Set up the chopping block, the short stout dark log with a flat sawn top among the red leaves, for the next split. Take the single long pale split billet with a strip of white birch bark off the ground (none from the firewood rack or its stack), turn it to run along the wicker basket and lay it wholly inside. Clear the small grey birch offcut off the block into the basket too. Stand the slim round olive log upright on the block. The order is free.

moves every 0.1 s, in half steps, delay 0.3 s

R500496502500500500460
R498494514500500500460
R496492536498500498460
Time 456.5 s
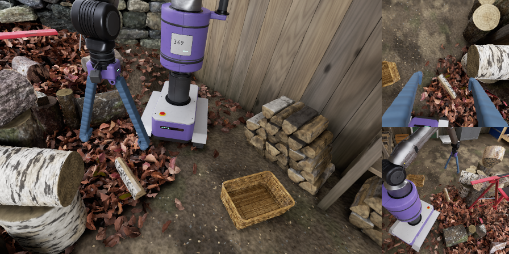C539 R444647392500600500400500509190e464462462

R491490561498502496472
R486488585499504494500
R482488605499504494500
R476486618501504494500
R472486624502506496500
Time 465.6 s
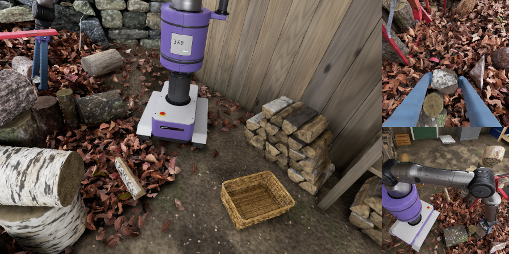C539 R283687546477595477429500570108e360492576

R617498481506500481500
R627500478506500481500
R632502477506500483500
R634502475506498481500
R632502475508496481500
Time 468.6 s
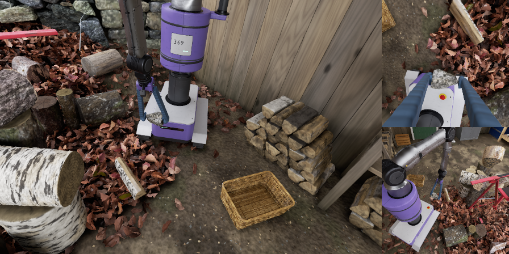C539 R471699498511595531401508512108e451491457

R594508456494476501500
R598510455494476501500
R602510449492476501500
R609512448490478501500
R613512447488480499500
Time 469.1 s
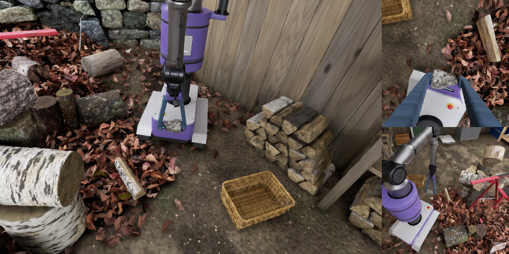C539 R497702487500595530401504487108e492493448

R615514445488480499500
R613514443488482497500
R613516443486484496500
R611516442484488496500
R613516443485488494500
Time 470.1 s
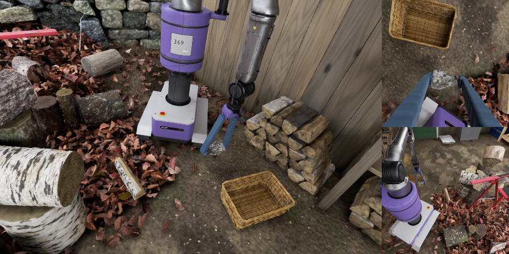C539 R559713457491599508411495455108e560500460

R610518432483498490500
R609518432483498490500
R607518430483498488500
R607518428483498488500
R607518426483500486500
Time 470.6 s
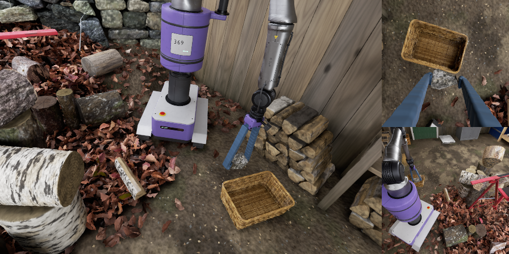C539 R590719440496600495412494452108e577508468

R607520424482502486500
R606520422482502486500
R599518425483502486500
R590514432486500484500
R571510440487500486500
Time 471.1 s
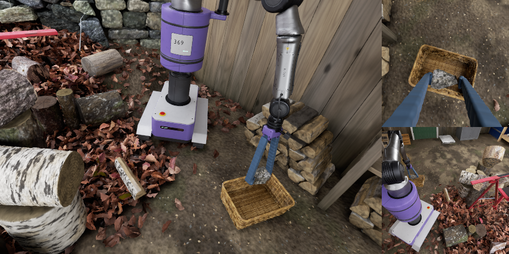C539 R619726422506598481412496453108e587521475

R552506454489502491500
R528502471493502493500
R512498483
hold
hold
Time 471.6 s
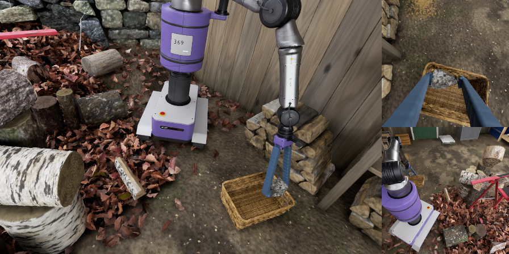C539 R639730408514595471411499454108e590534479

R498498500
R500512500
R502528498502498498500
R504538496502498496500
R507536495503498494500
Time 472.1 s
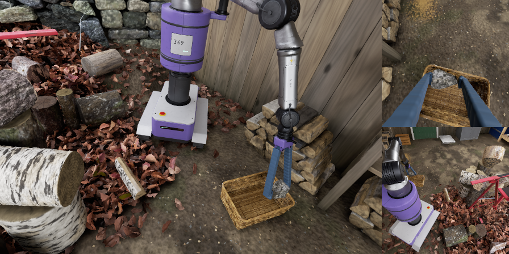C539 R639731407515594471411500454108e590536479

R504538496501498494500
R502542498501498494500
R500556498
R500570500
R500580500
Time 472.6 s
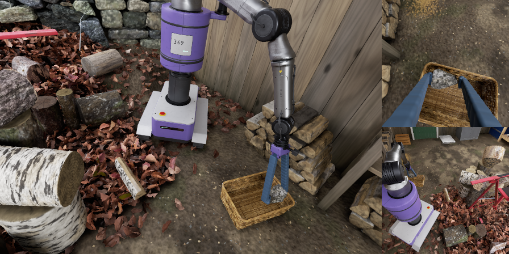C539 R640743407518595473412503453108e587548479

R500580500
R500566500
R500548498
R500532498
R500526500
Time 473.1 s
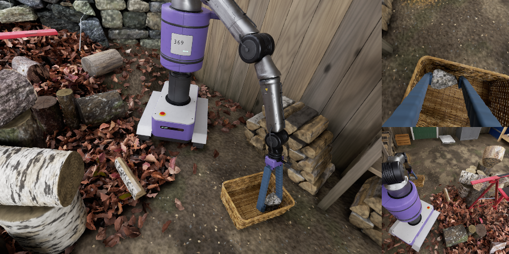C539 R640764407518595475412504453108e581574485

R500512500
R500502500
hold
hold
R500496500500500500513
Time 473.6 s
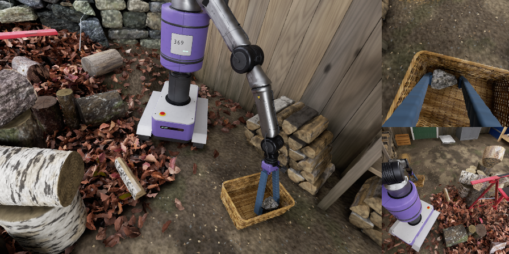C539 R640772407520594473412505453108e576590491

hold
hold
hold
hold
hold
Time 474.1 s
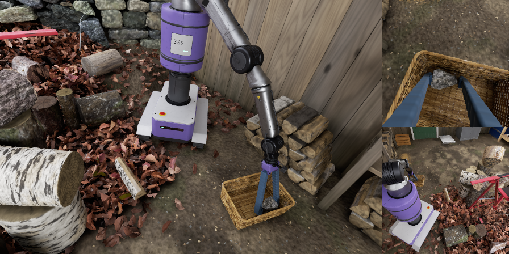C539 R640772407519594473412504453108e576590491

hold
hold
R500476500
R500450500
R502426498
R500418502
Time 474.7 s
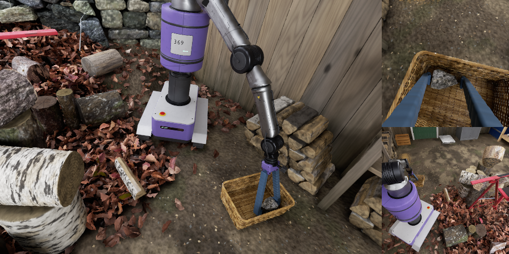C539 R640772407519594473412505453121e576590491

R498406502504498504500
R492396501505494507500
R478396501507490509481
R453410507509490513500
R424436511510490515500
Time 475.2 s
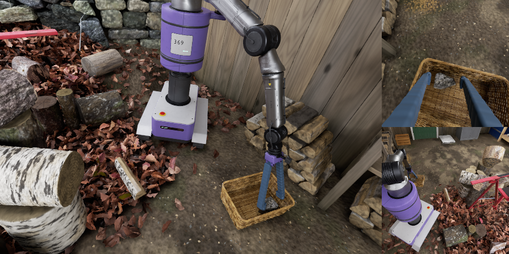C539 R640753407520594472412505452121e584562481

R396462514510492515500
R377482516513492514500
R371492517515492514500
R371496517515494514500
R371496519513494514500
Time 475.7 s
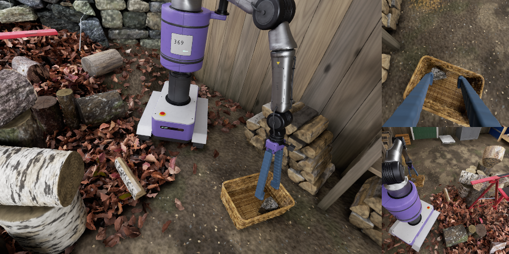C539 R624733409514597479417500444102e582534472

R371494519513494512500
R373494518513496510500
R371496517513496508500
R371496517511496507500
R371494517511496507500
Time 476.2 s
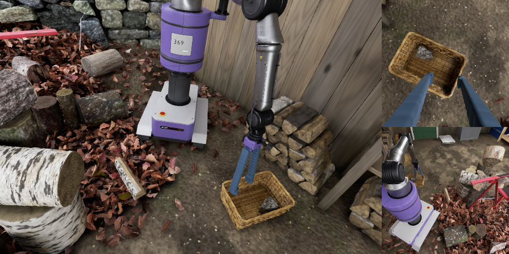C539 R589732414505599490421498439102e565526461

R373494520511498505500
R373494520510498503500
R373496520510498503500
R373494518510500503500
R373494518510500503500
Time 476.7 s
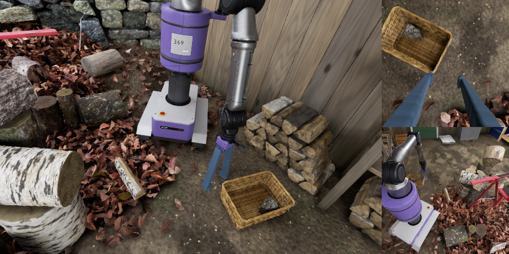C539 R554731418502600500423501436102e542523452

R373494520508500501500
R373494520506502501500
R373494520506502499500
R373494518504502498500
R371494517502502498500
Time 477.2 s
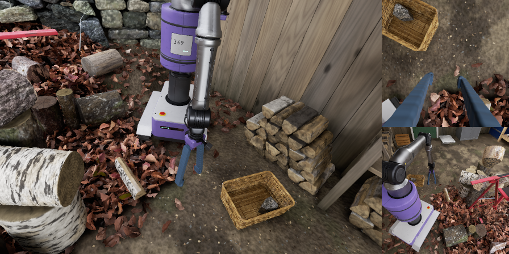C539 R519731423502600508424507436102e513521446

R373494518502502498500
R373494518502504498500
R375494518500504498500
R375494518498502500500
R373494520498502500500
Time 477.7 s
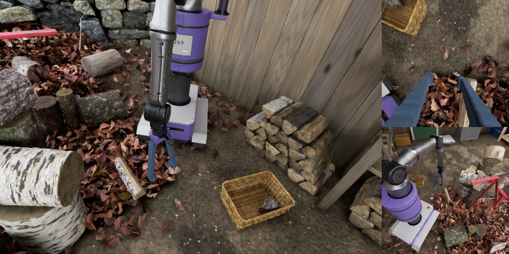C539 R484730428507599512423513438102e480521447

R381494517498502500500
R394494514496502500500
R416496512
R438496511498500502500
R463496506
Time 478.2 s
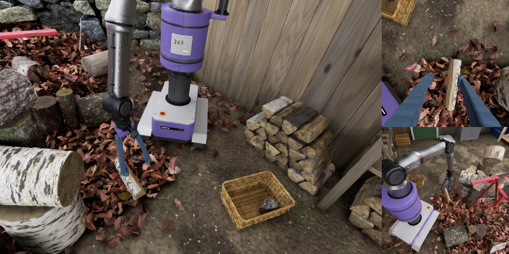C539 R449729432512599510422515440102e450522455

hold
hold
R500498500
hold
R502508500
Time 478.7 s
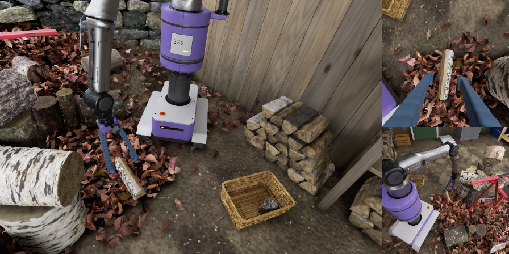C539 R435729434513599508421515440102e438522460

R506528501
R510550503498500502500
R510568503498502504500
R511580505
R511582505
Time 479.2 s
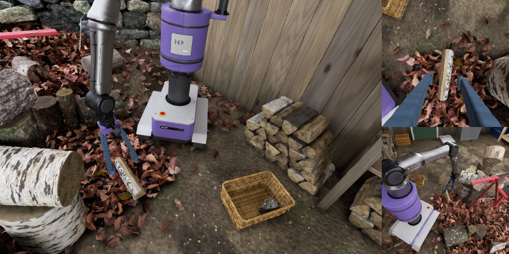C539 R435732434512599509421515440102e439526460

R507568505
R506554505
R504540504
R504532502
R504520502
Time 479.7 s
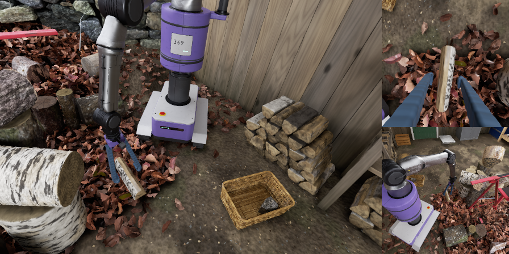C539 R438753436511599509421514441102e442546461

R502506500
R500498500
hold
R500498500500500500460
R500498500500500500460
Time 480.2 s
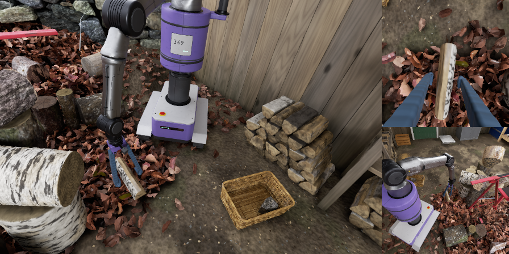C539 R439761436510599508421513440102e443554463

R500498502500500500460
R502500504500500498460
R504500502502500496490
R504500502502500498490
R502500502502500498490
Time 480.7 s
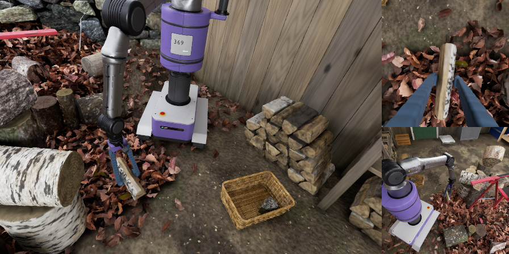C539 R438760436509599507420511440068e444553462

hold
R502500502
hold
hold
hold
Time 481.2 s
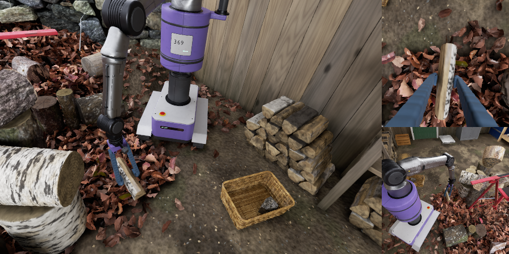C539 R439760436510599507421512441067e444553462

hold
R500482502
R498460500
R497432494
R503414492
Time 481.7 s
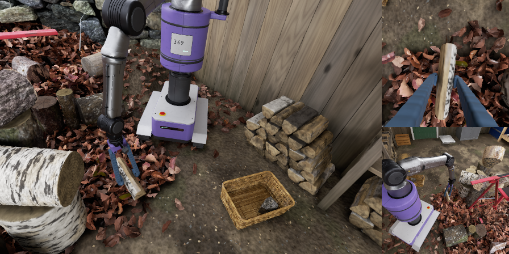C539 R439760436509599507421512440067e444553462

R519404496
R534408498
R536426500
R530450499
R516472500
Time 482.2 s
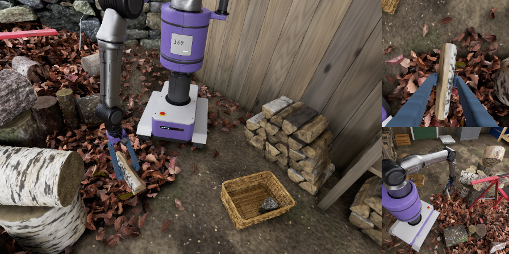C539 R440744435510599507420512441067e443535459

hold
hold
R522494499498494500500
R547492495500488500500
R573492494502482500500
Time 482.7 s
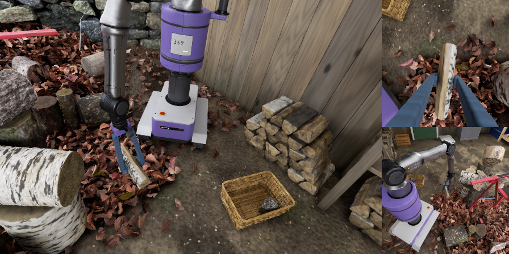C539 R446733436510599508421513441067e447524456

R594492491502476500500
R612492489500472498500
R622492488500470498500
R628492489500468498500
R628492491500468498500
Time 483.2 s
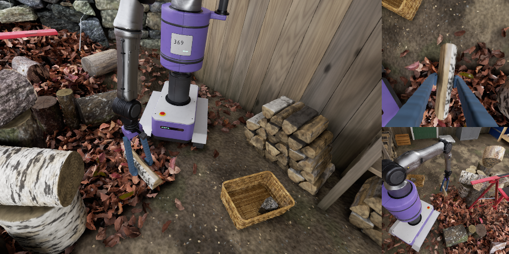C539 R461733434509599510429513430067e461524452

R626492488498470498500
R626492488498470498500
R626492488498468498500
R626492488496468498500
R628492489494470495500
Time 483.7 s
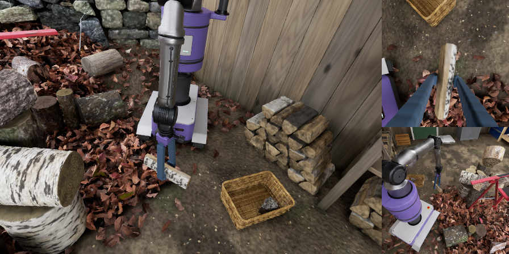C539 R496733431504599513453513413067e493523446

R626492488494472495500
R626492486494470495500
R626492486494470497500
R626492486492472497500
R628492489493472495500
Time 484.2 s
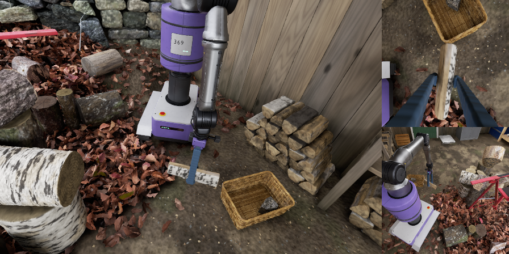C539 R531733428500599511481510402067e525523448

R628492489491472495500
R626490486491474495500
R628490487491474495500
R626492488491474493500
R626492488489476493500
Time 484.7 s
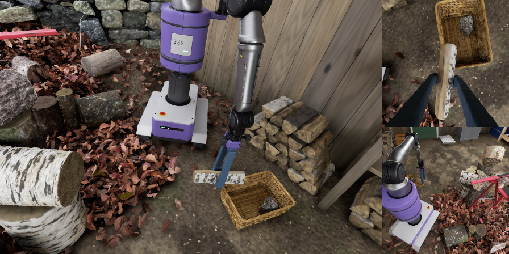C539 R566733425498600505509505401067e553525456

R624492488489478493500
R614492489491480493500
R598492489491482493500
R573490492493486493500
R549492496494492495500
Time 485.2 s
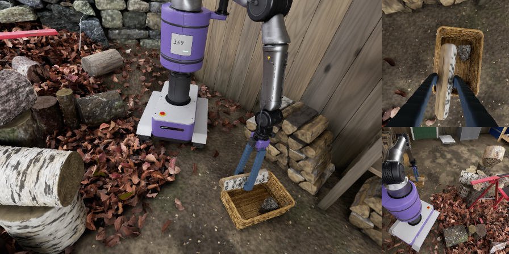C539 R600732422501600496533495406067e575529467

R522494499
R506492499
hold
hold
hold
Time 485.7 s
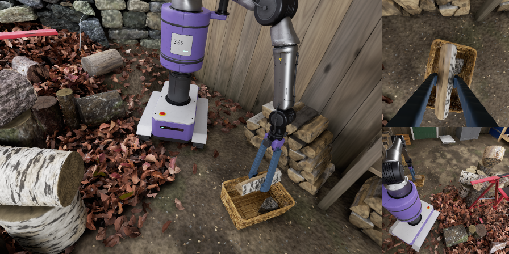C539 R618732420505599491543489410067e583532473

hold
R500514500
R500540500
R500566500
R500576500
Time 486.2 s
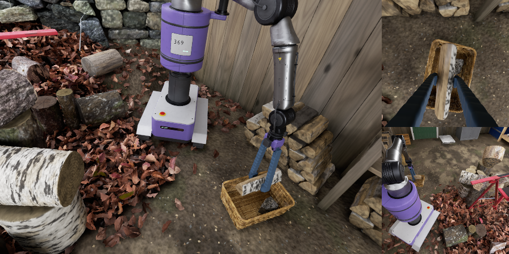C539 R618732420506599491542489410067e583532473

R500584500
R500586500
R500582498
R500572500
R500554500
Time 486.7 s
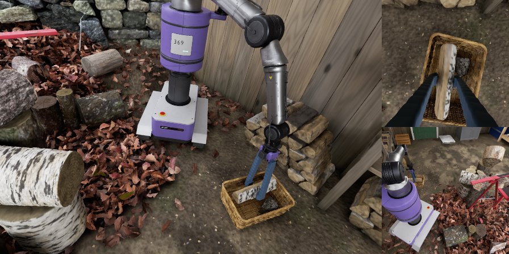C539 R618754420504600492542491410067e580554476

R502536498496498498500
R500526498
R500520498
R500510498
hold
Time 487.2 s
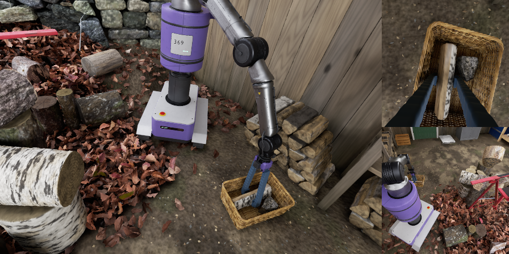C539 R618771420505599491543490410067e575579483

hold
R502500500498500500513
hold
hold
hold
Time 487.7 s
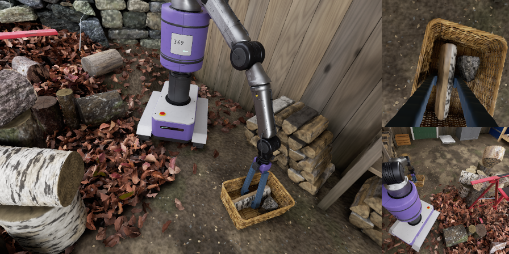C539 R618774420505599491543490410069e573584485

hold
hold
R498478502
R498452502
R500424500
R500412502502500500500
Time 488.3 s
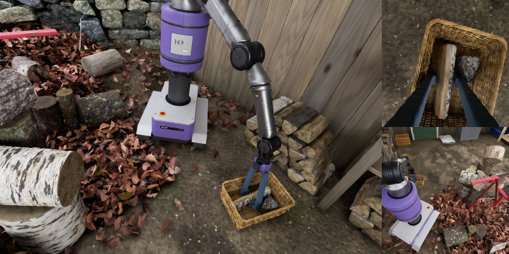C539 R618774420505599491543489410081e574584485

R500398500502502500500
R498390502504506502540
R491392507506508503540
R483400510508510503540
R470424519509512505537
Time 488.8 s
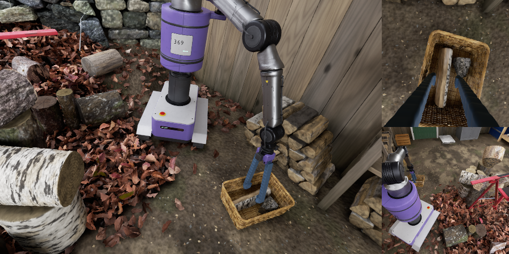C539 R618754420507599489542487410081e580555476

R456452529509514505500
R437470541509516505500
R417474553511518507500
R404470563513522510500
R394468566515524510500
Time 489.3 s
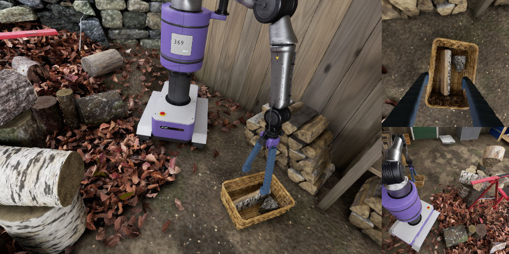C539 R612732424505600492533491406138e581529471

R391468568515526510500
R390470568515528510500
R390470568513528510500
R388472568513528510500
R388472568513530510500
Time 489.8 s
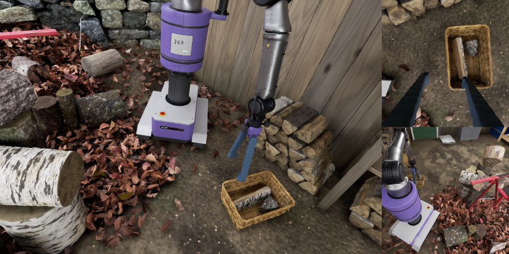C539 R585725441499600501513502401138e572514465

R388472566513532510500
R388472566513532510500
R388474564513532510500
R388474564513534510500
R386474563513538510500
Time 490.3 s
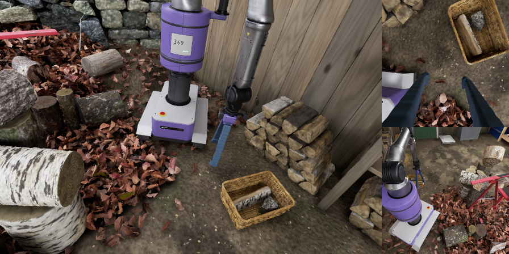C539 R554717459495599512484511402138e555504458

R386474561513540508500
R386476561511540507500
R386476561511542509500
R388476560511544509500
R391478556509546507500
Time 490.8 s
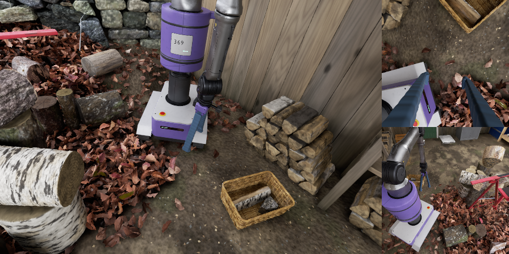C539 R523710476496597524451519415138e528499450

R395480552507544507500
R402482551507542507500
R406482548507542507500
R406482546507544507500
R409484542505544507500
